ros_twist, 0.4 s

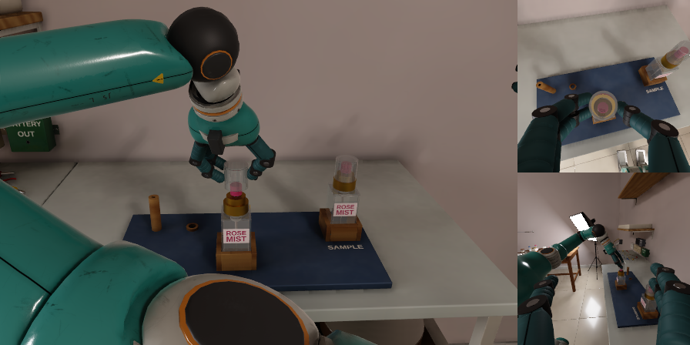R 456 -84 322, -14 99 -7, 99 14 2, 126, tips 0 -75 146, 12 74 147, -12 74 147. L 502 302 175, 55 -3 -83, -7 -100 -1, 31, tips 0 24 145, 12 -23 146, -12 -23 146. Base. Camera -45 196 430, 90 12 -42, 14 -99 2

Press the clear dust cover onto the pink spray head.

right_twist: {linear: {x: 0.000, y: 0.000, z: 0.000}, angular: {x: 0.00, y: 0.00, z: 0.00}}
right_gripper: {position: 0.126}
right_thumb: {thumb_x: 0.000, thumb_y: 0.000, thumb_z: 0.000}
right_index: {index_x: 0.000, index_y: 0.000, index_z: 0.000}
right_middle: {middle_x: 0.000, middle_y: 0.000, middle_z: 0.000}
left_twist: {linear: {x: 0.003, y: 0.000, z: -0.047}, angular: {x: 0.00, y: 0.00, z: 0.00}}
left_gripper: {position: 0.016}
left_thumb: {thumb_x: 0.000, thumb_y: 0.000, thumb_z: 0.000}
left_index: {index_x: 0.000, index_y: 0.000, index_z: 0.000}
left_middle: {middle_x: 0.000, middle_y: 0.000, middle_z: 0.000}
cmd_vel: {linear: {x: 0.000, y: 0.000}, angular: {z: 0.000}}
